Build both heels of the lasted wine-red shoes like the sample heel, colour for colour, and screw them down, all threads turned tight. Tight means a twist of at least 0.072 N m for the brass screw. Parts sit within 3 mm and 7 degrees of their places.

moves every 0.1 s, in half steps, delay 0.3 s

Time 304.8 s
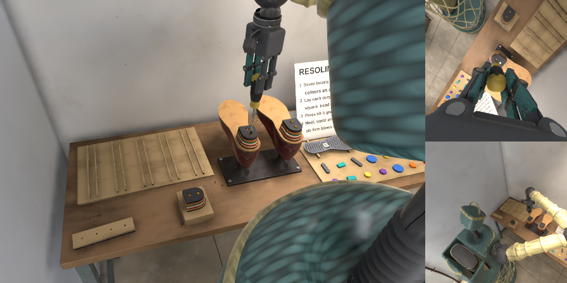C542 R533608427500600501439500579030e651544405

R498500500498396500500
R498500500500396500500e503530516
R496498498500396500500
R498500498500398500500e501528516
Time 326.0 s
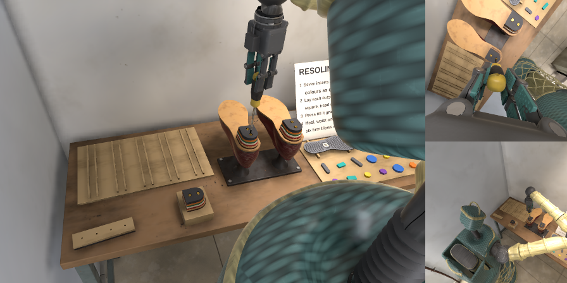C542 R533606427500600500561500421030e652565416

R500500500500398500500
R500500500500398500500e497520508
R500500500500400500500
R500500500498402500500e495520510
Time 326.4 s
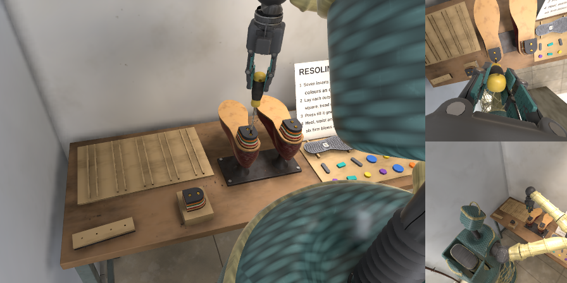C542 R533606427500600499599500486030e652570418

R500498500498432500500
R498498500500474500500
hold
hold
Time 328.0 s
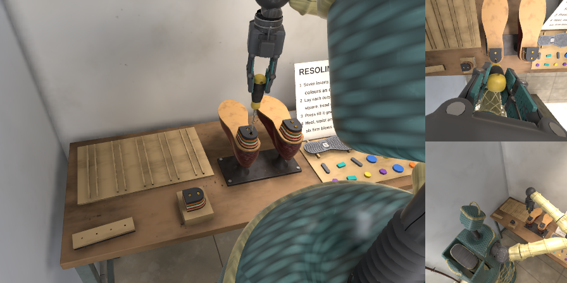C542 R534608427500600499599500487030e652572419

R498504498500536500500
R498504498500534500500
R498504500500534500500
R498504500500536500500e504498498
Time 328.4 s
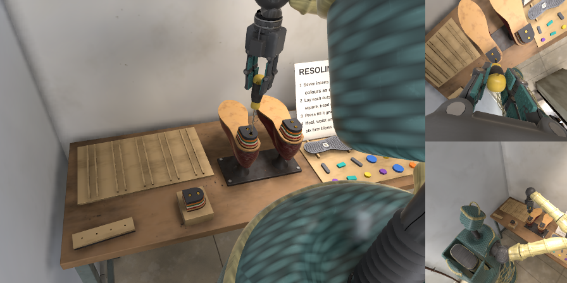C542 R533608427500600500582500442030e652569418

R498504498500560502500
R498504498500586502500e503488492
R496504498500596500500
R496504500500596500500e501482492
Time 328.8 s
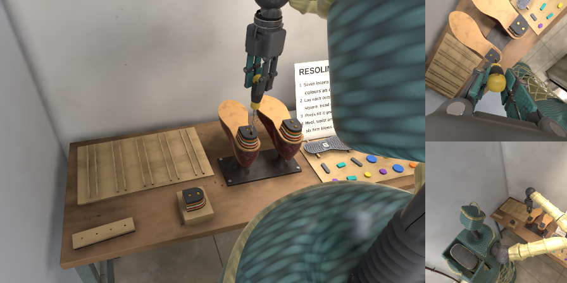C542 R533608427500600500561500421030e652567417

R496504500500578500500
R498504500500560500500
R498504500500550502500e502494496
R498504500500548502500
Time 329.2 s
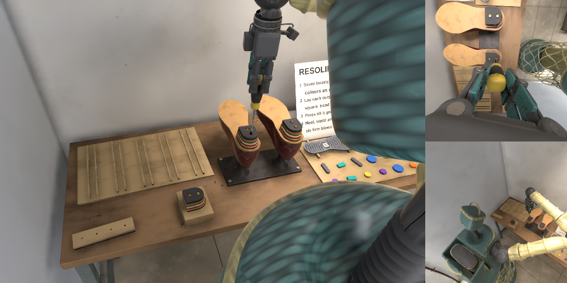C542 R533608427500600500496500400030e653563415

R498504500500550500500
R498504500500550500500e502494496
R498504500500548500500
R500504500500548502500
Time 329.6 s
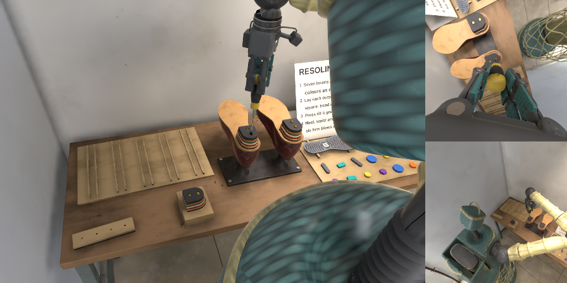C542 R533608427500600500458500409030e653561414

R500500500500488500500e500504502
hold
hold
hold
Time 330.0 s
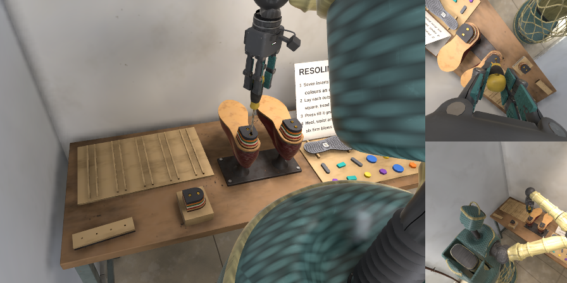C542 R533608427500600501432500427030e653558412

hold
R498502500500524500500
R498502500500542500500
R498502500500530500500
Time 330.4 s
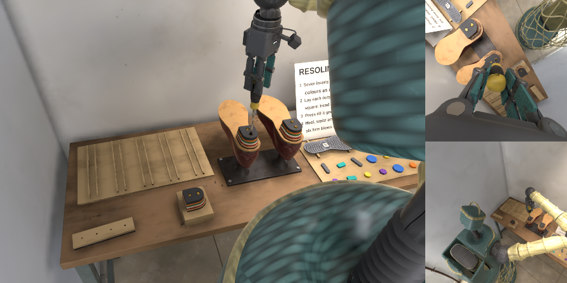C542 R533608427500600500442500418030e652559413

R500502498500510500500
hold
R500502500500502500500
hold
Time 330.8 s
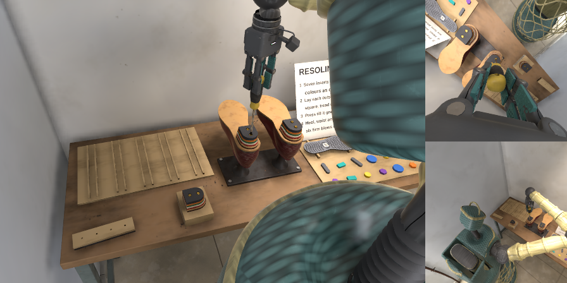C542 R532608427500600500427500431030e652557412

R498502500500500500500
R498500500500494500500
R500496500500492500500
R500488498e498504502
R500482498500488500500
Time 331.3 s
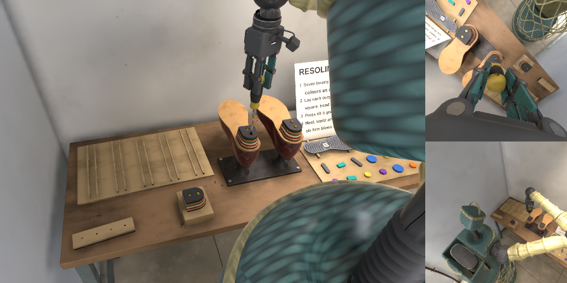C542 R533608427500600500427500431030e652557412

R500484500500470500500
R506486500500446500500
R518488503500420500500e514524503
R530490506500406500500e524534502
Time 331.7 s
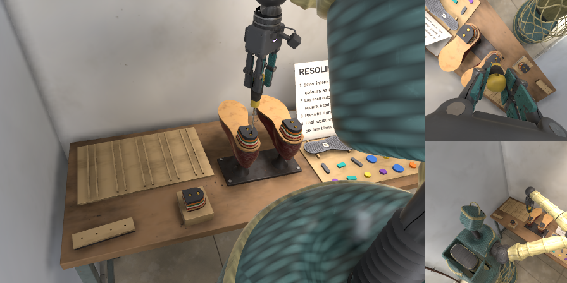C542 R533606427500600500432500426030e652558412

R541494511500402500500e532536496
R549494513500406500500e539538491
R559494514500410498500e545540485
R565496516500412498500e549540481
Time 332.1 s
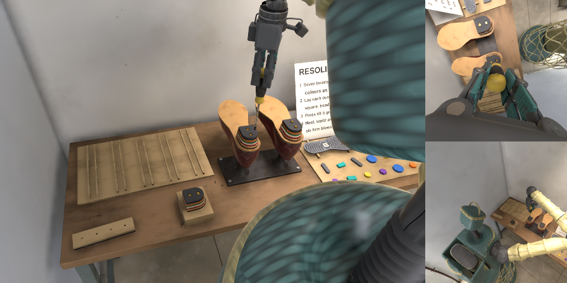C542 R537604428500600500482500402030e656562413

R567498519500412500500e550538477
R569500519500412500500e550540475
R565500516500412498500e544538477
R555502514500410498500
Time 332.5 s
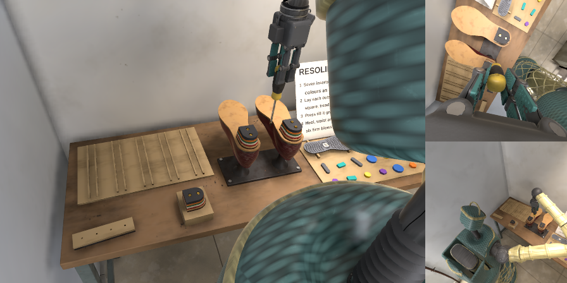C542 R549603432499600501549501413030e666571409

R543504513500410498500
R533504510500408500500
R526506508498408500500e515522493
R516508503500422498500e508520499
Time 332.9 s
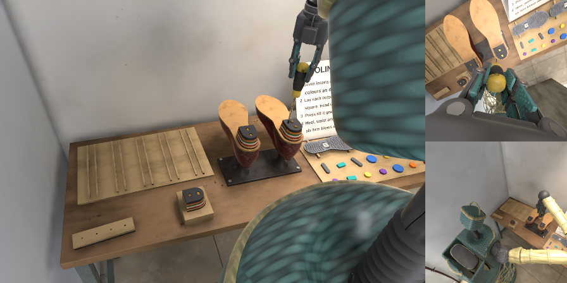C542 R564603436499600500593501464030e676579404

R506508502500444500500
R498504500500470500500
R498500498500490500500
hold
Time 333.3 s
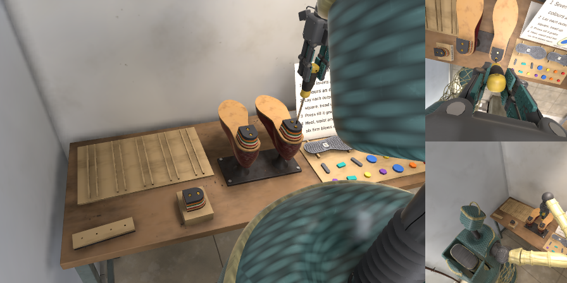C542 R570605438500600500596500528030e679584402

hold
R498506500
R496514498500506500500
R496510498500542500500
